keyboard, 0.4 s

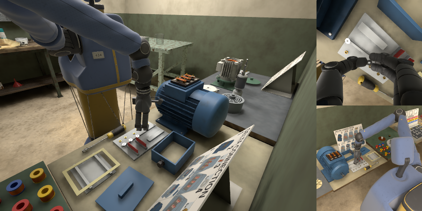R -58 474 605, -1 100 0, -11 0 -99, 5, tips 0 -16 158, 15 9 159, -15 15 161. Camera 534, 1 51 86, 100 -2 0

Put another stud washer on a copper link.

> d20 r85 w16 k1 e10 x5 middle 0 -1 -1
